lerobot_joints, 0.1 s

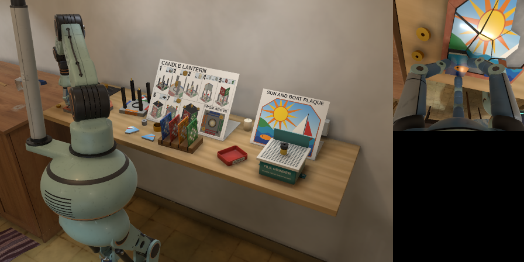R joints -52 51 73 -7 52 164, 367 488 55, 0 0 -100, -31 -95 0, 39, tips 0 -26 146, 24 14 147, -25 14 147. Torso joints 285. Base. Camera -868 -815 848, 78 38 -51, 43 -90 -2
{"j1.pos": -51.5, "j2.pos": 51.1, "j3.pos": 72.9, "j4.pos": -7.3, "j5.pos": 51.9, "j6.pos": 163.9, "grip.pos": 27, "thumb_x.pos": 0.0, "thumb_y.pos": -25.8, "thumb_z.pos": 146.4, "index_x.pos": 24.0, "index_y.pos": 13.6, "index_z.pos": 147.0, "middle_x.pos": -24.7, "middle_y.pos": 13.9, "middle_z.pos": 146.9, "t1.pos": 285.2, "forward.pos": 0.0, "left.pos": 0.0, "turn_left.pos": 0.0}

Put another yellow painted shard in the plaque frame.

{"j1.pos": -51.5, "j2.pos": 51.3, "j3.pos": 72.9, "j4.pos": -7.2, "j5.pos": 51.3, "j6.pos": 163.8, "grip.pos": 17, "thumb_x.pos": 0.0, "thumb_y.pos": -18.7, "thumb_z.pos": 144.3, "index_x.pos": 13.1, "index_y.pos": 7.7, "index_z.pos": 143.1, "middle_x.pos": -13.3, "middle_y.pos": 8.0, "middle_z.pos": 142.8, "t1.pos": 285.3, "forward.pos": 0.0, "left.pos": 0.0, "turn_left.pos": 0.0}
